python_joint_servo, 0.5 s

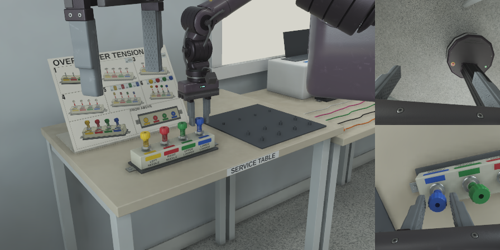R joints 101 41 -121 101 -65 4 6, 470 -208 941, 0 0 -100, 60 80 0, 36. L joints 28 137 -10 131 -78 46 119, 286 393 1220, 0 0 -100, 0 -100 0, 110. Torso joints 809. Base. Camera 37 742 1308, 42 -84 -34, -90 -43 -3
right.servo_j([1.768, 0.722, -2.121, 1.768, -1.135, 0.063, 0.097])
right.gripper.move(0.036)
left.servo_j([0.496, 2.389, -0.179, 2.281, -1.357, 0.807, 2.084])
left.gripper.move(0.110)
torso.move(0.809)
base.move(0.000, 0.000, 0.000)

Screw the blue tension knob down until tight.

right.servo_j([1.850, 0.684, -2.238, 1.783, -1.050, 0.113, -1.040])
left.servo_j([0.495, 2.391, -0.177, 2.279, -1.359, 0.811, 2.082])
torso.move(0.808)
